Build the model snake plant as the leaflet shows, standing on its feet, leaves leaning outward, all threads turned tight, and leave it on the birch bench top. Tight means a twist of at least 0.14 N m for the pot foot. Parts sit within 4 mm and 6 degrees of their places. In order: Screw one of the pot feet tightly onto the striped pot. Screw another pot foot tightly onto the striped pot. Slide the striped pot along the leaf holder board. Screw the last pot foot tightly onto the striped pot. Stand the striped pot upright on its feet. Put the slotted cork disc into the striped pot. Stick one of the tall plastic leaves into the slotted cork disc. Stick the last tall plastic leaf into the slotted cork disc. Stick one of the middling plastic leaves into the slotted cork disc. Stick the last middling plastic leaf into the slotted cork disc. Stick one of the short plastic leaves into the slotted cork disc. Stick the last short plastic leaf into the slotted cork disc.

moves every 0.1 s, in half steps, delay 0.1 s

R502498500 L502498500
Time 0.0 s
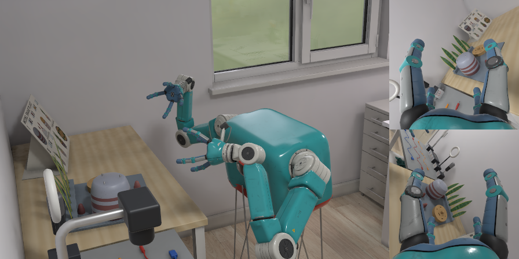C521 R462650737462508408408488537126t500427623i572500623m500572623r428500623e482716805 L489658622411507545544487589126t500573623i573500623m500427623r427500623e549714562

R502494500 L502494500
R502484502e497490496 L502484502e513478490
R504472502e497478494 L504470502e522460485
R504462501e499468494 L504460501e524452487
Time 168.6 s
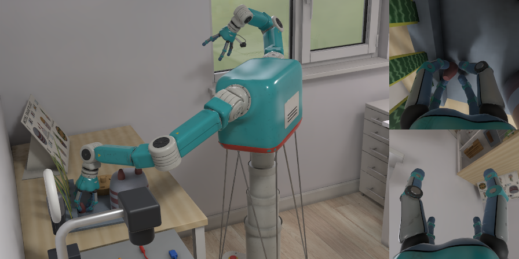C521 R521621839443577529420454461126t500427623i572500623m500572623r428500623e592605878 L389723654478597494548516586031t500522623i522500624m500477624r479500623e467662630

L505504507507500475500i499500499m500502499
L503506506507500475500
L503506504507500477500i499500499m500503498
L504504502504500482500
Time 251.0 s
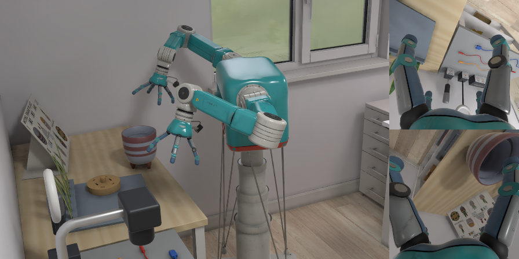C521 R445666792465593490412464470126t500406607i594500609m500595609r405500609e483608866 L475665626470593478595530496126t500581618i582500618m500419618r418500618e548634598

B500500494
B500500482
B500500467
L502496502 B500499454
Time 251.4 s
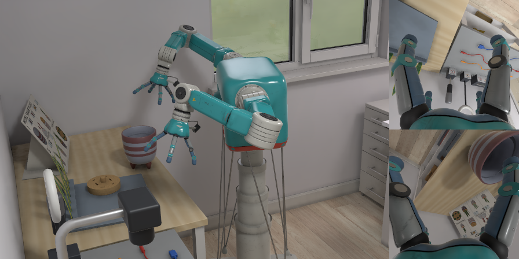C521 R447666796464593492411464474126t500406607i594500609m500595609r405500609e489608868 L469665629469593480595530492126t500581618i582500618m500419618r418500618e542634598

R502498502 L498498502 B500498443
B500497434
L500498502 B500495429
B501493426
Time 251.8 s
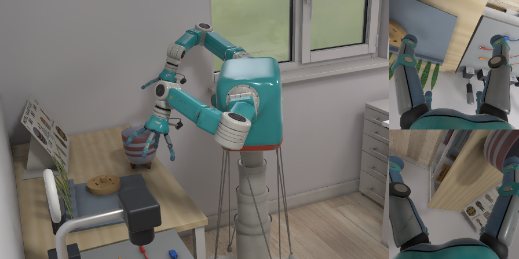C521 R458666813464593498407464490126t500406607i594500609m500595609r405500609e512608876 L449665645465593486592530474126t500581618i582500618m500419618r418500618e514633601

R500498502 B501491426
B500490430
L500498500 B500488436
B501485443
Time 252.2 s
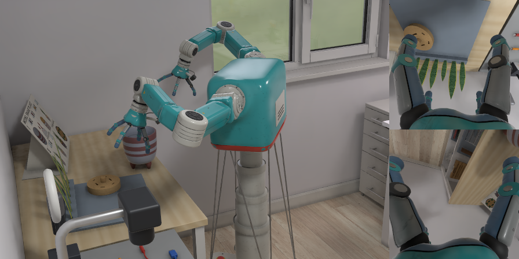C521 R473666829464593506407464510126t500406607i594500609m500595609r405500609e540608880 L429665667463593493584530456126t500581618i582500618m500419618r418500618e484633610

B501484455
L500498500 B501483467
R501496496 B501482481
L502498496
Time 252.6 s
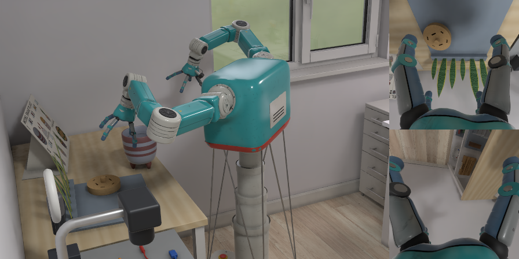C521 R481666837465593510409464520126t500406607i594500609m500595609r405500609e553608880 L420665680463593497579530447126t500581618i582500618m500419618r418500618e469633618

R500498498
hold
hold
hold
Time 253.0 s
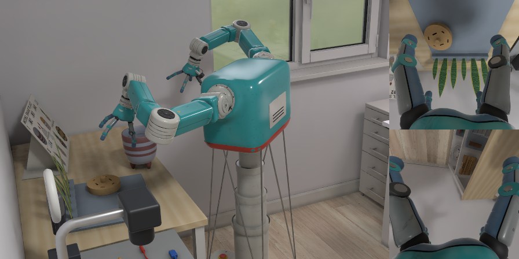C521 R481666837465593510409464520126t500406607i594500609m500595609r405500609e553608880 L420665680463593497579530447126t500581618i582500618m500419618r418500618e469634618

B500500500
Lt500499501i498500501m500501501r502500501
Lt500496503i495500503m500504503r505500503
Lt500493504i492500505m500507505r508500505
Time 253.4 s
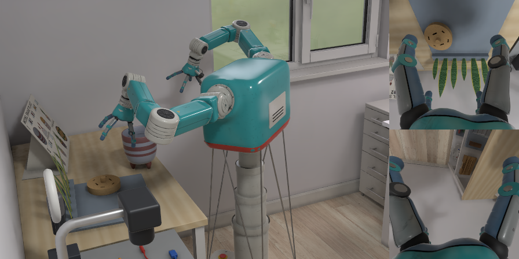C521 R481666837465593510409464520126t500406607i594500609m500595609r405500609e553608880 L420665680463593497579530447126t500580619i580500619m500419619r420500619e468634618

Lt500493503i492500504m500508504r507500504
Lt500495502r505500503
hold
Li499500501
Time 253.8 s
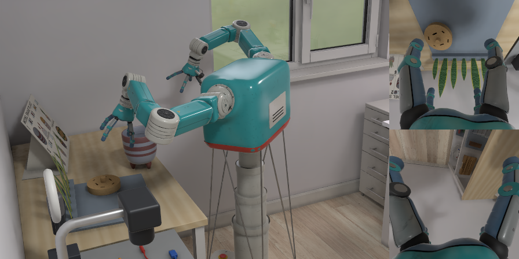C521 R481666837465593510409464520126t500406607i594500609m500595609r405500609e553608880 L420665680463593497579530447126t500573623i573500623m500427623r426500623e469634618

hold
hold
Le492522503
Le485544504
